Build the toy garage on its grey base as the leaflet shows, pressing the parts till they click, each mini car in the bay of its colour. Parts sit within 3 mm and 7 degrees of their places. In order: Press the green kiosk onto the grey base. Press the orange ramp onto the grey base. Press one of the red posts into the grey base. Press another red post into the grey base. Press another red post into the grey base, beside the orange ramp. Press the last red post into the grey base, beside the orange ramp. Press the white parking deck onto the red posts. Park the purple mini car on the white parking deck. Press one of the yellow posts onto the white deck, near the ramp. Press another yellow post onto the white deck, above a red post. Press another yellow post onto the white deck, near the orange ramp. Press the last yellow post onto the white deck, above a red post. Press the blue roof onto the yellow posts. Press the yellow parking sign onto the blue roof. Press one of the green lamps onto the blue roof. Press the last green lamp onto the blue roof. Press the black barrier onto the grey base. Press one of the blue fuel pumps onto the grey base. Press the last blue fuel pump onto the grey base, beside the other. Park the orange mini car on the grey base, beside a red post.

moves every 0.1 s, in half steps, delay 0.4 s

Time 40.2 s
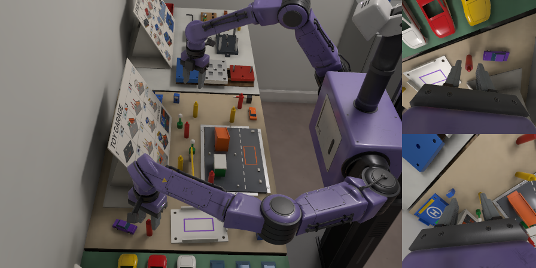C543 R507736567500600500588500452052e579644545 L479751421500600500412500547035e558695391

hold
L501496502
L511480507
L524460514
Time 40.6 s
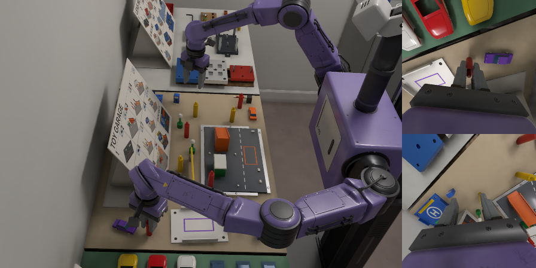C543 R507736567500600500588500452052e579644545 L480754421499600500412500547016e558698390

L553456535500496500500
L580464554500490500500e525472458
L601478568500488500500e527476456
L608486573500488497500e526484462
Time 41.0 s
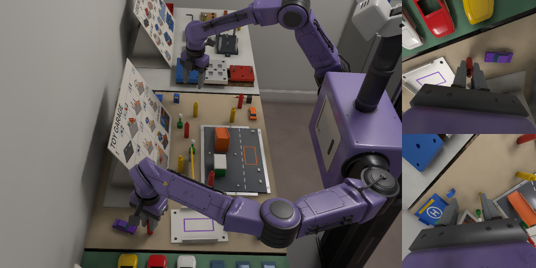C543 R506736567500600500588500452052e579644545 L481751422500600500412500547016e559696389

L612490575500488497500
L610492576500488497500
L610492576500488497500
L612492575500488497500e506476501
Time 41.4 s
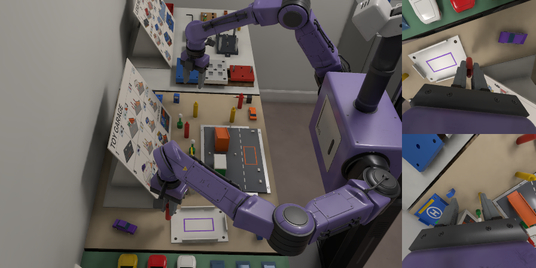C543 R507736567500600500588500452052e579644545 L498746434498600500409499541016e564691381

L612492575500488497500e502478506
L612492575502488499500e498474514
L608494573502488499500e495472519
L601496568500490497500e491472527
